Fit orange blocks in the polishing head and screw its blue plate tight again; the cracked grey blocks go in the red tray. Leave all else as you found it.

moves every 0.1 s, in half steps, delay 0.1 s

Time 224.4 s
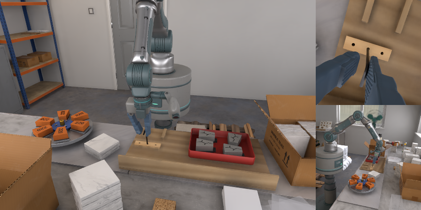C525 R489619437505598516598498482016e494486492

R505452495493518511506
R511466499486538521500
R518484503479558532500
R521496506475570539500
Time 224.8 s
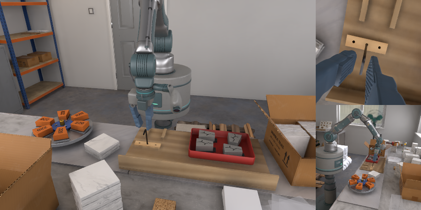C525 R491612436498599510593506465022e499479498

R521496506473570540500
R519496507473570538500
R518496509473570538500
R510508509476562535500
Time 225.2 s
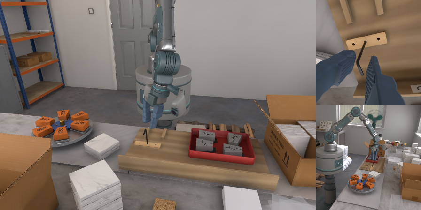C525 R495611437473596500562518424022e510477499

R500524508480550528500
R486536505487532517500
R480540505
R482528504
